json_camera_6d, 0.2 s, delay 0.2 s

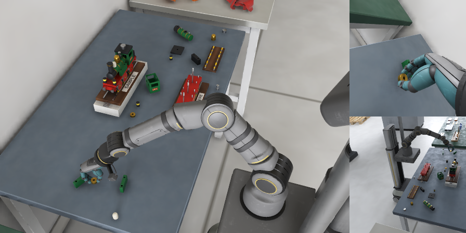R -274 212 1192, 0 67 74, -100 -6 6, 15, tips 13 23 104, 20 51 105, 5 51 105. Base. Camera 1061, -1 -68 -74
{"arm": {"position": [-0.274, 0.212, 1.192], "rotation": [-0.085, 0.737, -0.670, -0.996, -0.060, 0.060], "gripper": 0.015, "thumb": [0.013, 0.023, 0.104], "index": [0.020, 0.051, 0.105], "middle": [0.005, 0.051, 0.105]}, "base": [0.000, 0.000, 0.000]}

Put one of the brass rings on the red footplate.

{"arm": {"position": [-0.196, 0.131, 1.224], "rotation": [-0.206, 0.726, -0.657, -0.979, -0.146, 0.146], "gripper": 0.000, "thumb": [0.014, 0.035, 0.101], "index": [0.019, 0.045, 0.103], "middle": [0.005, 0.045, 0.103]}, "base": [0.000, 0.000, 0.000]}
